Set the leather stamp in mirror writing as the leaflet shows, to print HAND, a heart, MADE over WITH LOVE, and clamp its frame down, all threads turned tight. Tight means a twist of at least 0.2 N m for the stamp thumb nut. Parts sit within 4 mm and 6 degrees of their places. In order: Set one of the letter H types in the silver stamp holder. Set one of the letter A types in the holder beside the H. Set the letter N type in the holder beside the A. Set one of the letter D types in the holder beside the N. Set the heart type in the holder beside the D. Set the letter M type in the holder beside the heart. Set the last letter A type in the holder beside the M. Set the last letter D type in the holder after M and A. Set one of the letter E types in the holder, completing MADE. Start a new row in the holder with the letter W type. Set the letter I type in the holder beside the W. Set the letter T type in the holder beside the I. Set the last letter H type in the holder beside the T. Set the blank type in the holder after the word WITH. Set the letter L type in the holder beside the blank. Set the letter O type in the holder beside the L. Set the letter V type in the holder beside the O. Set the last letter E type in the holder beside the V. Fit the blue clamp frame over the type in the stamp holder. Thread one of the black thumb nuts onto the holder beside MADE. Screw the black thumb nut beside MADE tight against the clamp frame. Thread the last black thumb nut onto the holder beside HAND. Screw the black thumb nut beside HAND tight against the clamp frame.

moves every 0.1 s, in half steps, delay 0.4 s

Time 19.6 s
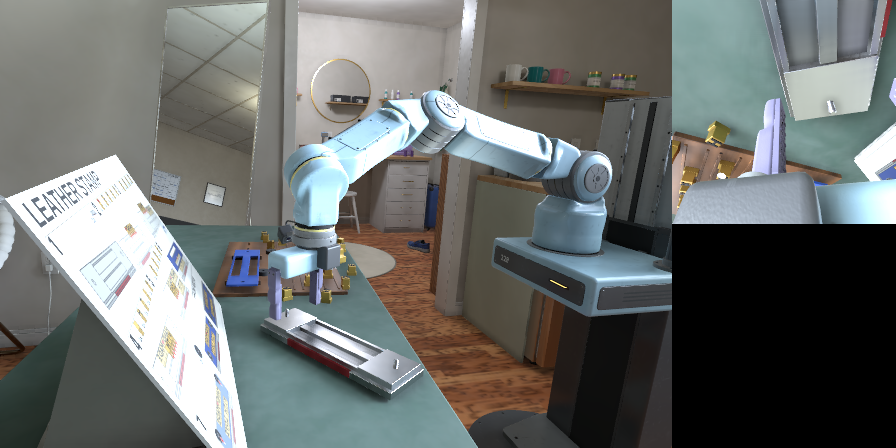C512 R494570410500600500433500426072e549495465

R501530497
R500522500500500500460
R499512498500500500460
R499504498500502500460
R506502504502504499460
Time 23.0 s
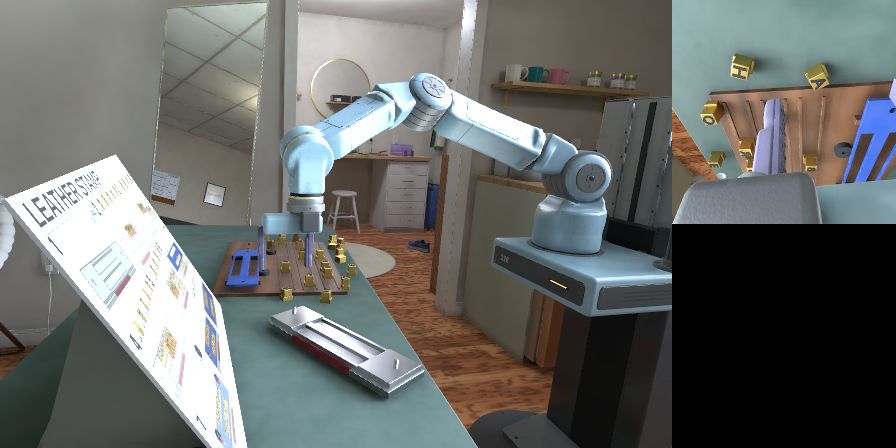C512 R486562442501599490401499483072e547483493

R457500620491566504460e512496571
R458500617492566506500e512498564
R457500620492568506500
R457500624492568508500
R456500623493566509500
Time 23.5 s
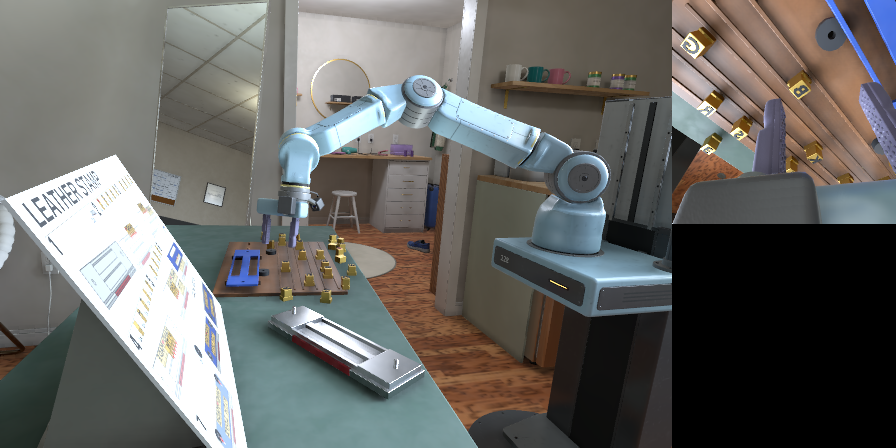C512 R475562475491598482410499544038e549482515

R458500622493566509500
R459500619495564509500
R461504614498562510500
R469520587499548507500
R479536559500532504500
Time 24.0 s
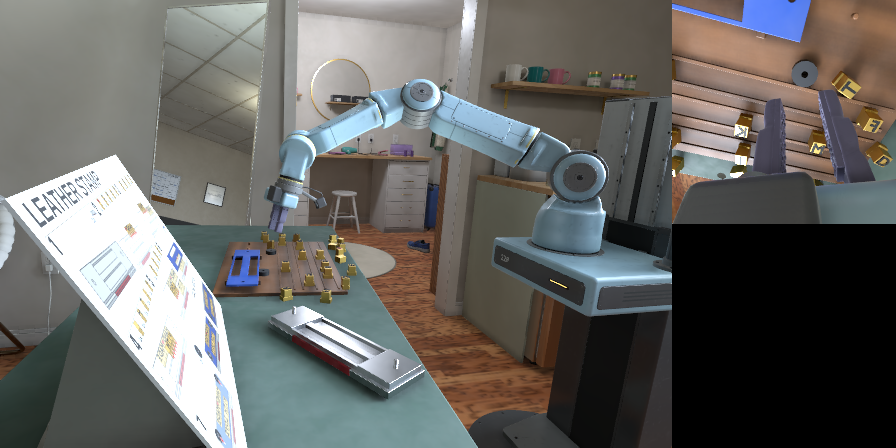C512 R464562508473595486454500589025e552482528

R489538531502516504500
R496528510
R500514500
hold
hold
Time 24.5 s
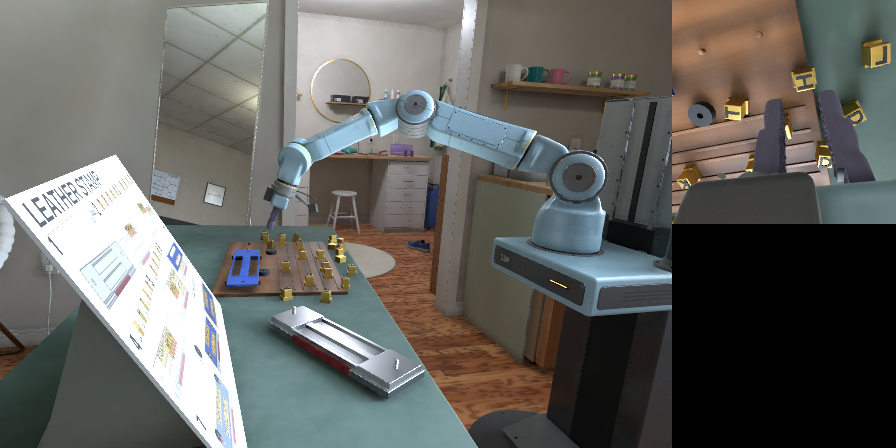C512 R457568529464593497491500600025e550489531

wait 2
R496508502498496501500
R493514503497492499500
R491520504499492498500
R492518501500496500476
R496510500
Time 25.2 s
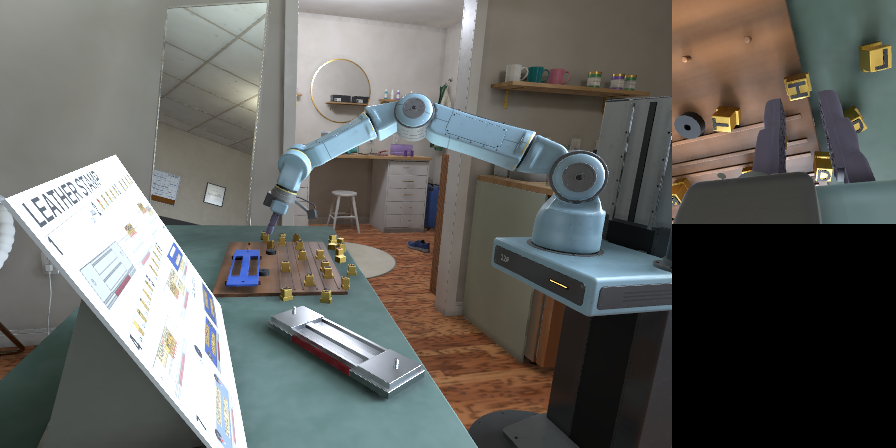C512 R457570529464593497491499600025e550491531

R498504501
hold
hold
hold
R500498500
